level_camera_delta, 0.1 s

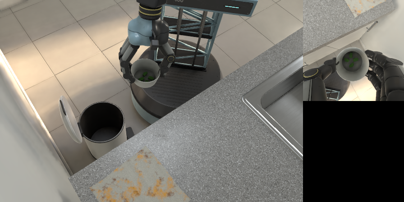R -3 676 502, -7 94 -35, -99 -10 -8, 79, tips 0 -55 176, 30 40 178, 0 47 178, -30 37 178. Camera 1684, 2 86 51, 100 -3 0

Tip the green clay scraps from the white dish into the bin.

R454515518502486508485t500515499i500490499m500492500r500490498
